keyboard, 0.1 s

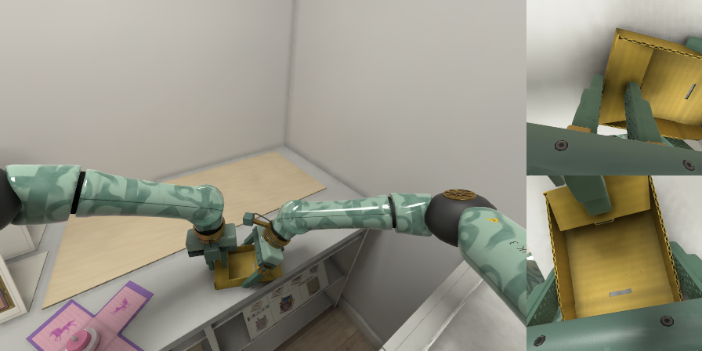R -49 513 323, -61 79 -10, -16 0 99, 98. L -120 489 310, 0 100 -1, 98 0 18, 23. Base. Camera 530, 0 56 83, 100 0 0

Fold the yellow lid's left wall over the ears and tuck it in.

R> x5 L> a1 f4
